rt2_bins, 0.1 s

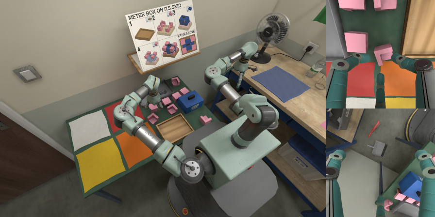R 421 -476 222, 0 0 -100, 0 100 0, 142, tips 0 -82 147, 71 41 147, -71 41 147. L 539 124 130, 0 0 -100, -87 -50 0, 49, tips 0 33 147, 28 -17 147, -28 -17 147. Base. Camera -45 387 993, 51 -29 -81, -50 -87 0

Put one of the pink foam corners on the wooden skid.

0 128 128 128 128 128 128 0 128 128 128 128 128 128 128 128 128 129 133 124 128 129 119 166 128 128 128 128 128 128 128 128 128 128 128 128
